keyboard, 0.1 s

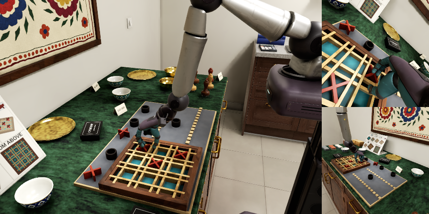R -53 579 800, 0 100 0, -95 0 32, 32, tips 16 23 124, 23 70 125, 6 70 125, -10 40 63, -22 40 57. Base. Camera 643, 0 46 89, 100 1 0

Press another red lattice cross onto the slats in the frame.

> a1 f1
